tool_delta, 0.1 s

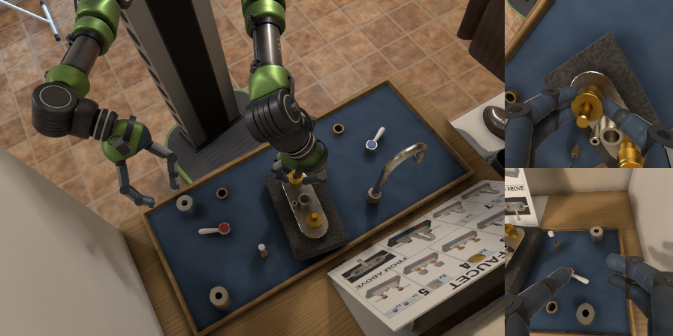R -260 704 295, 43 65 -63, -83 0 -56, 38, tips 0 -28 145, 12 27 146, -12 27 147. L 2 811 358, -14 99 6, 93 15 -32, 24, tips 0 21 145, 12 -20 146, -12 -20 146. Base. Camera 914, -10 90 43, 99 12 0

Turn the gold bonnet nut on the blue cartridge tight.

R500500500500500500499t500500500i500500500m500500500 L499499500499510572485t500488496i500507498m500508498 B500500500
